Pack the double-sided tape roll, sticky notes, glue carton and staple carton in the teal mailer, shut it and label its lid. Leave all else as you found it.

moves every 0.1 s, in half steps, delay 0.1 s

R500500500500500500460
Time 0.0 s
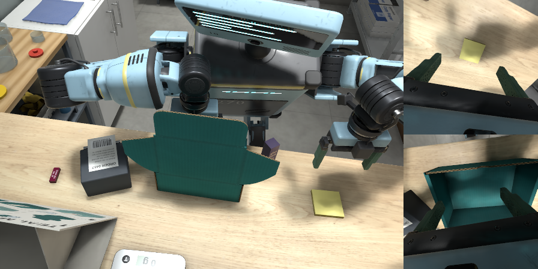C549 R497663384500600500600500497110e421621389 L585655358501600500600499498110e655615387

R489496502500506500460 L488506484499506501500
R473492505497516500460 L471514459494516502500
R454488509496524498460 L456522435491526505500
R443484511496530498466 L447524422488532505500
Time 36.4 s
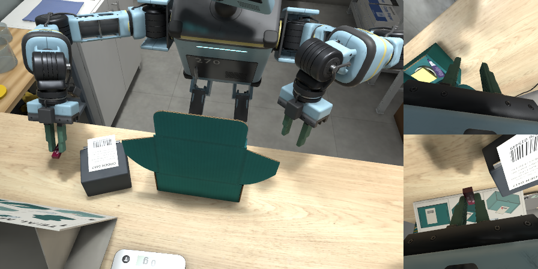C549 R409665376494587450599500488016e386637473 L558650375498599487559490420039e623615422

R594456500500520500500
R601474499500522500500
R605492501500520500500
R606504502500520500500
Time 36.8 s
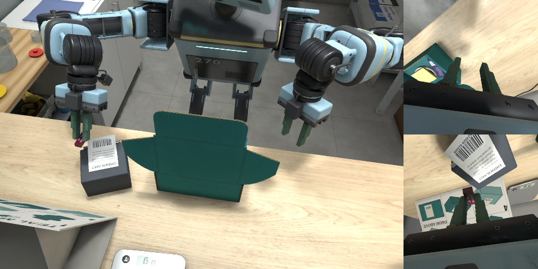C549 R426655376487587451597500475016e393630462 L558650375498599487559490420039e623615422

R605510503501518499500e554476444
R606512502501518499500
R606514502500518500500
R606516502500518500500
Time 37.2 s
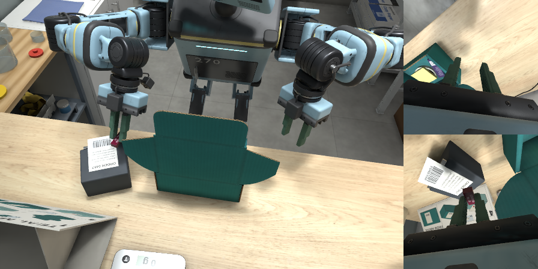C549 R451656377480587454591500459016e405626450 L557650375498599487559490420039e623614422

R605514503501518499500
R605514503501518499500
R606514502500518500500e595478456
R603514502500518500500e597466468
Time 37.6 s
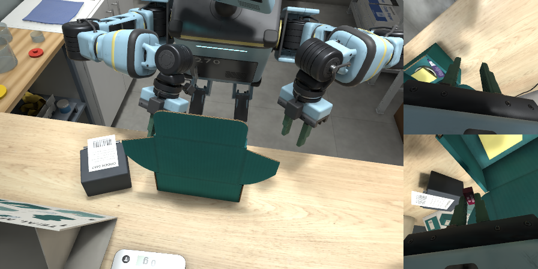C549 R474659378474587458585500447016e422624438 L558650375498599487559490420039e623614422

R588510502499516499500
R566508503499512499500
R537506502
hold
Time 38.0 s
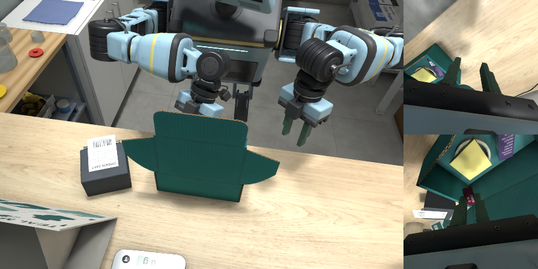C549 R492661378469587461578500437016e440619432 L558650375498599487559490420039e623614422

R500500500500500500500
hold
R500504500
R499524496
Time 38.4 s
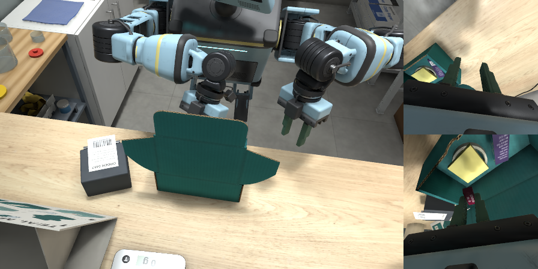C549 R494662378468587461578500437016e442619432 L557650375498599487559490420039e623614422

R499548493500502500500
R498564491
R498568491
R499556493
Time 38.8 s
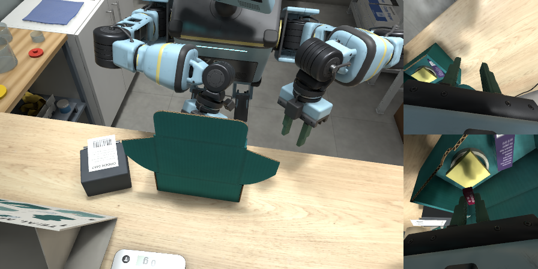C549 R494668377468587462577500436016e442624430 L558650375498599487559490420039e623614422

R499542496
R501532499
R500528500
R500516500
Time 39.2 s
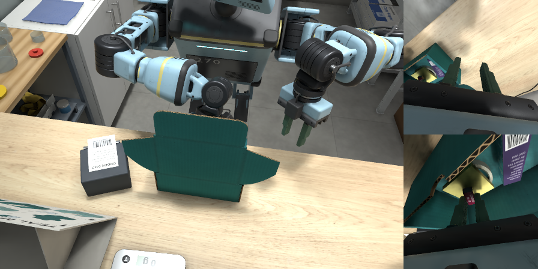C549 R494681376468587462577500436016e441629429 L558650375498599487559490420039e623614422

R500506500
hold
hold
R500500500500500500510
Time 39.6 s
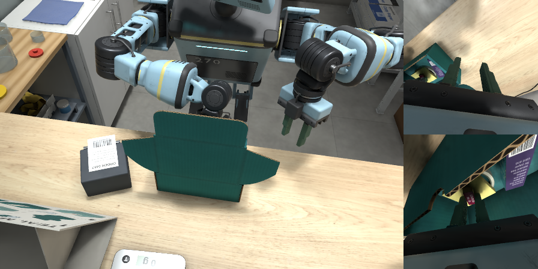C549 R494683376468587462577500436016e441630429 L558650375498599487559490420039e623614422

R500500500500500500509
hold
hold
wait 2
R500496500 L500496500e502508496
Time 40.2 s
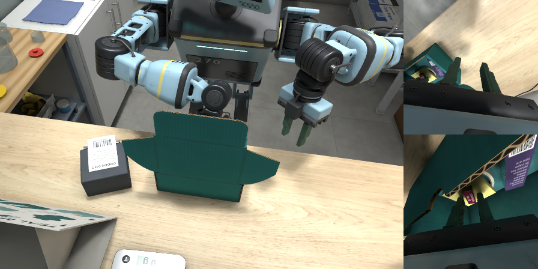C549 R494683376468587462577500436025e441630429 L558650375498599487559490420039e623614422

R500484500e500488503 L501484501e499516487
R500468500e500476503 L501470501499500501500e497516484
R500456500e500466506 L500456500e492506485
R499446501499500501500e501458507 L501446501e487496485
